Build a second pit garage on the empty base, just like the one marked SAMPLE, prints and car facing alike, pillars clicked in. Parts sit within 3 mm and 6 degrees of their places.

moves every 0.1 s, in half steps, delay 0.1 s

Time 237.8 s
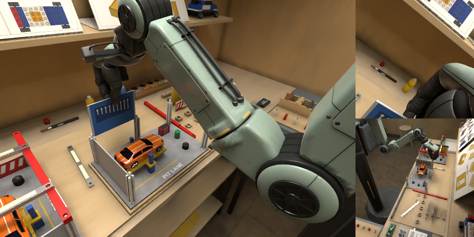C535 R463570365496600508433492574000t518546648i530562649m508565650r486552567e551556299

R500508500
hold
hold
hold
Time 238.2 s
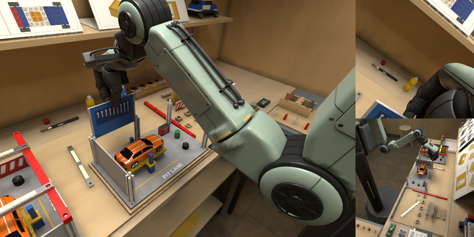C535 R463571365496600508433492574000t518546648i530562649m508565650r486552567e552556298

R500516500t501508498i499496499m500498499
R500534500t501506498
R502544499i500497499
R502548499t501504499m500498499r501500501
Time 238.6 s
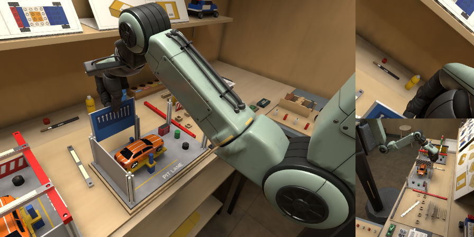C535 R463575365496600508433492574000t518546648i530563650m508565650r486552567e553557297

R500548500r501499502
R500548500t501504499r500499503
R502546499
R502542499t501504499i499498499m500499500r500499502
